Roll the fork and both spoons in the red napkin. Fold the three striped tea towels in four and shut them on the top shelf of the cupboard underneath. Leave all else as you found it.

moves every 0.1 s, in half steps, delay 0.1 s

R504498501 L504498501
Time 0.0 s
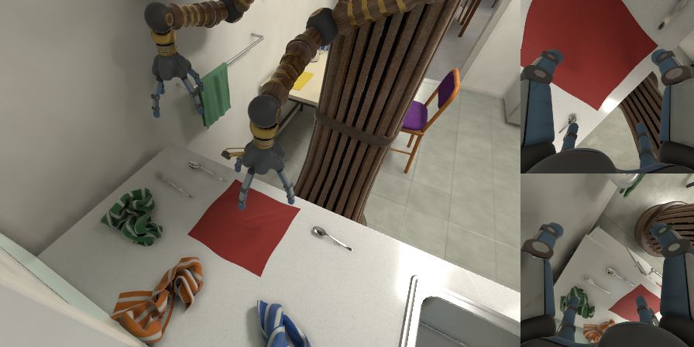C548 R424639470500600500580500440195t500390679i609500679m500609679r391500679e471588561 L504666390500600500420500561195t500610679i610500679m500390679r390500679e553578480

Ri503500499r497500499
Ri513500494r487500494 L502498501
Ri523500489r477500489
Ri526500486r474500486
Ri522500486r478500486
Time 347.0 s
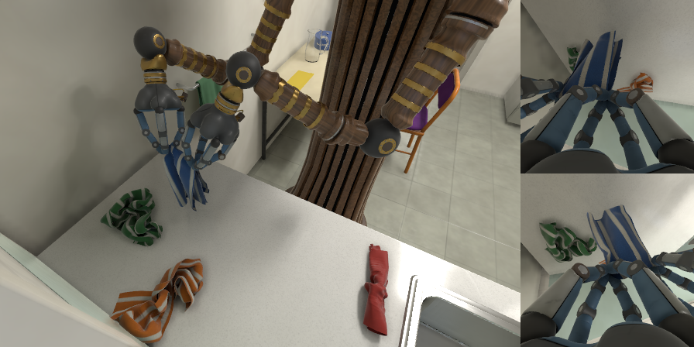C548 R431632395505584446533448421003t500491679i513498678m500513678r493502680e492624497 L457632380451584476584552513004t500511679i512504676m500488679r489497679e585619393

hold
hold
hold
hold
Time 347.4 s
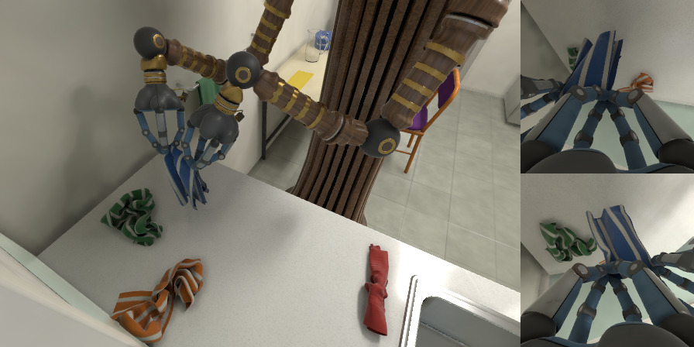C548 R431632395505584446533448421003t500491679i513498678m500513678r493502680e492624497 L457632380451584476584552513004t500511679i512504676m500488679r489497679e585619393

R504496500 L506498500
hold
R504498500
R504498500
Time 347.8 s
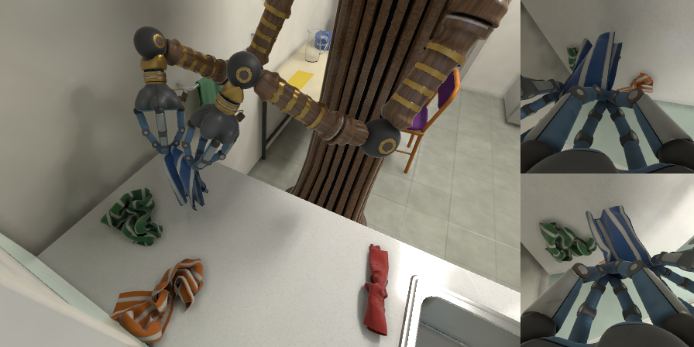C548 R431632395505584446533448421003t500491679i513498678m500513678r493502680e492624497 L457632380451584476584552513004t500511679i512504676m500488679r489497679e585619393

hold
hold
hold
hold
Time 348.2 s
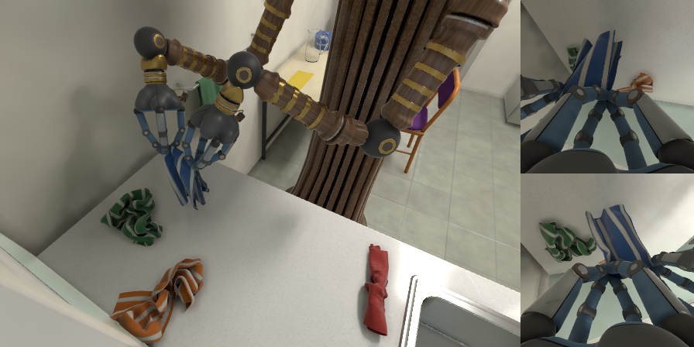C548 R431632395505584446533448421003t500491679i513498678m500513678r493502680e492624497 L457632380451584476584552513004t500511679i512504676m500488679r489497679e585619393

hold
hold
hold
hold
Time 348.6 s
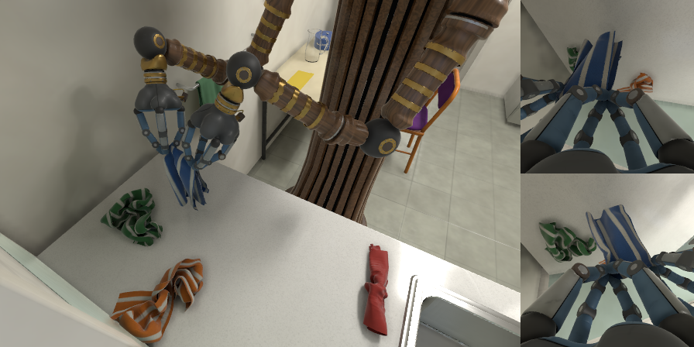C548 R431632395505584446533448421003t500491679i513498678m500513678r493502680e492624497 L457632380451584476584552513004t500511679i512504676m500488679r489497679e585619393

hold
hold
hold
hold
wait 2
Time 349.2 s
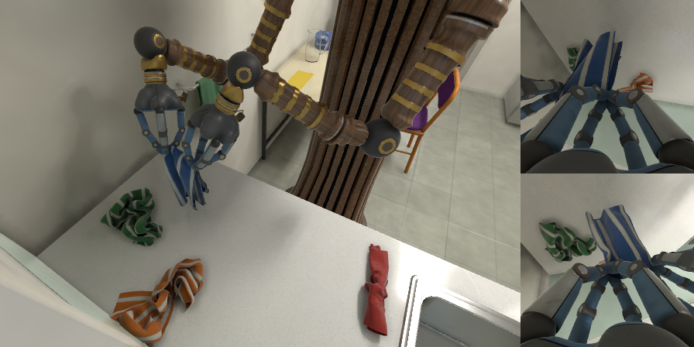C548 R431632395505584446533448421003t500491679i513498678m500513678r493502680e492624497 L457632380451584476584552513004t500511679i512504676m500488679r489497679e585619393

R504510506e502500507 L507512503
R505524510 L511526504
R506534513 L514534509
R509536516 L516536515
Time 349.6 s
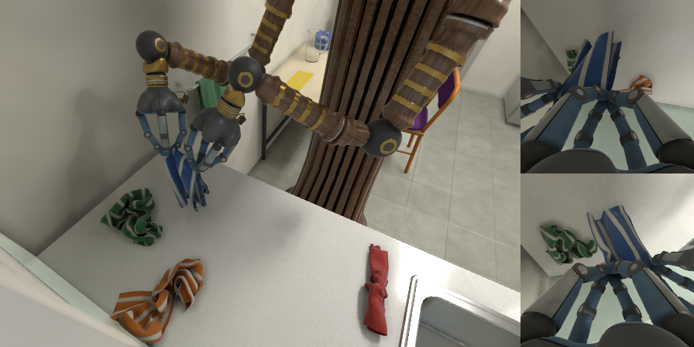C548 R431635396505584446533447422003t500491679i513498678m500513678r493502680e494625498 L458636381451584476584552513004t500511679i512504676m500488679r489497679e587620395

R512536524 L520536520
R516534530 L522534526
R521532536 L525530531
R524528539 L525528535
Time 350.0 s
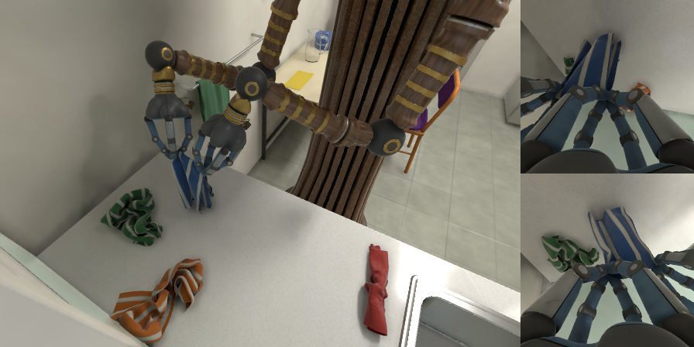C548 R433643400505584446533447422003t500491679i513498678m500513678r493502680e504628497 L461643385451584476584552513004t500511679i512504676m500488679r489497679e592623399

R524526539 L526528538
R524526537 L526526540
R524530537 L524528539498500499500
R524530537500500500500 L524530537
